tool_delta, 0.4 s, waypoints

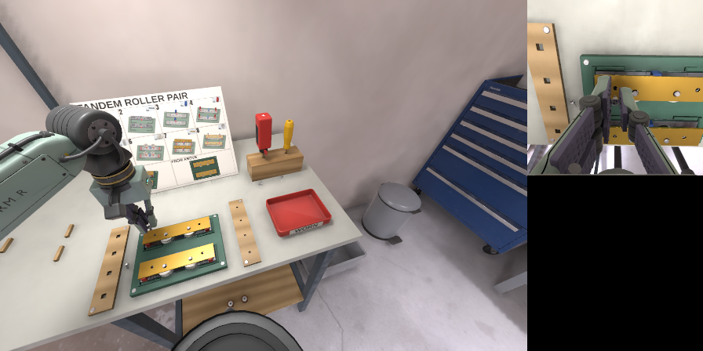R -278 401 274, -1 100 -1, 95 1 31, 8. Base. Head -18 43. Camera 487, 0 68 74, 100 0 0

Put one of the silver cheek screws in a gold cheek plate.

R501500510500500500492 B500500500 E501500
